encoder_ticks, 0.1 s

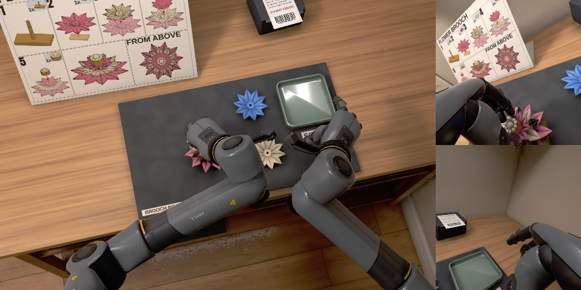R joints 2 49 -21 131 -2 -84 98, 539 -297 177, 43 13 -89, 61 -77 19, 71, tips 17 -13 122, 29 105 124, 6 44 75, -13 40 67. L joints 42 4 -58 85 -2 -107 96, 552 -51 86, 3 2 -100, -82 -57 -4, 25, tips 16 -26 123, 25 -68 124, 6 -67 123, -13 -42 57. Torso joints 688. Camera 128 -9 1280, 33 -5 -94, -12 -99 1
2065,2602,1811,3538,2022,1091,3160,71,17,-13,122,29,105,124,6,44,75,-13,40,67,2521,2093,1391,3018,2026,829,3140,25,16,-26,123,25,-68,124,6,-67,123,-13,-42,57,688

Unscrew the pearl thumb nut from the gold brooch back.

2065,2602,1811,3538,2022,1091,3160,71,17,-13,122,29,105,123,6,43,75,-13,40,67,2523,2092,1392,3017,2027,828,3140,29,16,-24,123,25,-70,124,6,-70,124,-13,-41,62,688
